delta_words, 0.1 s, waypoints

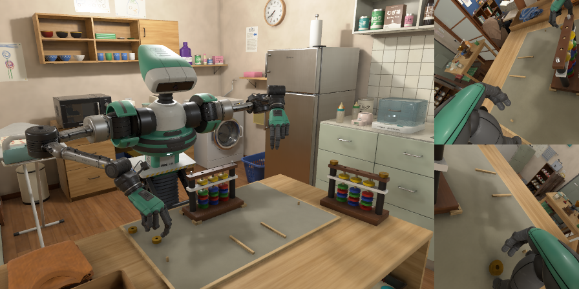R -198 503 837, 1 100 0, 91 -1 -40, 46, tips 15 16 125, 23 77 126, 7 77 126, -10 40 66, -21 39 59. L 218 328 1170, 0 100 0, 7 0 100, 54, tips 15 -12 125, 23 -81 126, 6 -81 126, -10 -40 66, -21 -39 59. Base. Camera 557, 0 27 96, 100 2 0

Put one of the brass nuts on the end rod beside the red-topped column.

R down 4 close 1t500503500i500497500m500497500r500500500l500500500 L right 0 ccw 1 close 1t500500500i501500500m500500500r500500500l500500500 B500500500
